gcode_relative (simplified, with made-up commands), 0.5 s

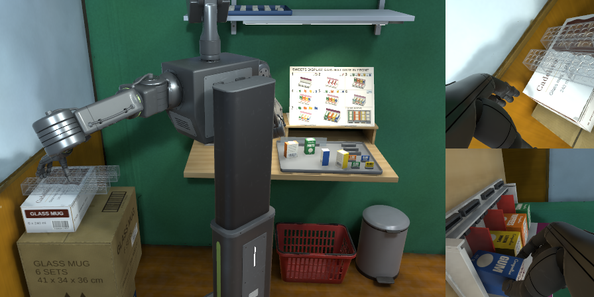R 462 -573 95, 59 -36 -72, 62 77 12, 15, tips 13 20 104, 13 57 105, 5 38 52, -9 35 47, -18 35 42. L 342 429 181, 0 0 -100, -90 -43 0, 81, tips 13 10 103, 18 -89 104, 3 -90 105, -11 -90 102, -24 -88 86. Base. Camera -922 800 802, 69 -60 -40, -66 -75 0

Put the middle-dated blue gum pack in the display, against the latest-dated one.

T1 G91 G1 X1.1 Y0.3 Z-7.1 A-0.5 B0.5 C0.1 S0.1
